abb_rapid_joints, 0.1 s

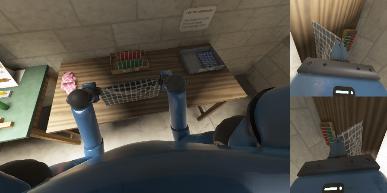R joints -7 -1 144 -5 -101 -86, 481 -184 296, 67 0 -74, -74 0 -67, 3. L joints -7 0 144 -4 -102 -86, 481 187 295, 67 0 -75, 75 0 67, 3. Torso joints 748. Base. Camera 94 -11 836, 47 -9 -88, -19 -98 0
T_ROB_R: MoveAbsJ [-7.0,-0.6,143.8,-4.9,-101.3,-85.9], vmax, fine, tool0;
T_ROB_R: g_MoveTo 2.8;
T_ROB_L: MoveAbsJ [-6.5,-0.5,143.8,-4.3,-101.7,-85.9], vmax, fine, tool0;
T_ROB_L: g_MoveTo 2.8;
Set_torso [748.4];
Set_base [0.0,0.0,0.0];

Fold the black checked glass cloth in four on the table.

T_ROB_R: MoveAbsJ [-6.8,-0.8,143.9,-4.7,-101.2,-86.0], vmax, fine, tool0;
T_ROB_R: g_MoveTo 3.9;
T_ROB_L: MoveAbsJ [-6.8,-0.5,143.9,-4.5,-101.7,-85.8], vmax, fine, tool0;
T_ROB_L: g_MoveTo 3.3;
Set_base [-7.7,-28.2,0.0];
